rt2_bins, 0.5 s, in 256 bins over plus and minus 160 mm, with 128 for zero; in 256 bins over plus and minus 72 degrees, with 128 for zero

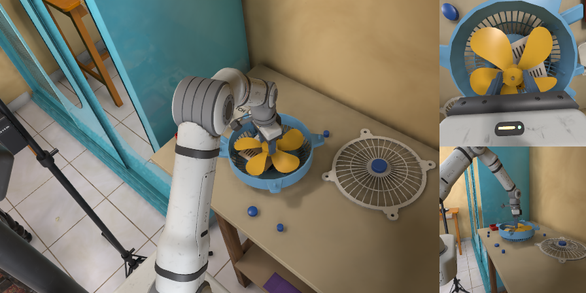R 577 210 93, 1 1 -100, 33 94 1, 44. Camera 20 -334 1095, 36 51 -78, 68 -72 -16

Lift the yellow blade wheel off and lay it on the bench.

0 128 128 138 128 128 128 176
